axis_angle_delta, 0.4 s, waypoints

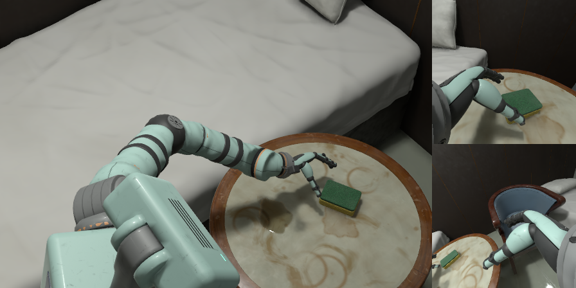R 507 15 838, 34 77 -55, 91 -41 -1, 81, tips 13 -10 103, 18 89 104, 3 90 105. L 645 448 606, 57 -53 -63, -68 -74 0, 81, tips 13 10 103, 18 -89 104, 3 -90 105. Camera 152 -391 1982, 15 59 -79, 96 -27 -2

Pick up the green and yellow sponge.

right position: 0.0 0.0 0.0; rotation: 0.79 -0.61 -0.06 0.1
left position: 1.0 -0.8 -1.3; gripper: 7.6; thumb: 0.0 -0.8 0.2; index: 0.0 0.5 0.1; middle: 0.0 0.3 0.0
